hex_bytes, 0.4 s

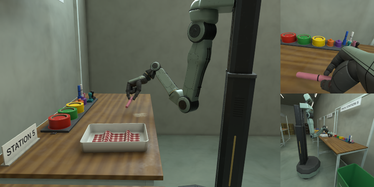R -55 315 1293, -19 88 -43, -96 -6 28, 4, tips 19 39 148, 22 70 150, 8 54 77, -13 51 68. Base. Camera 1246, 0 22 98, 100 -1 0

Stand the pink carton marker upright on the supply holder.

6F2CA35487174DA74BFFF80C8517ED8097B27E88008027F18008107F4800800800
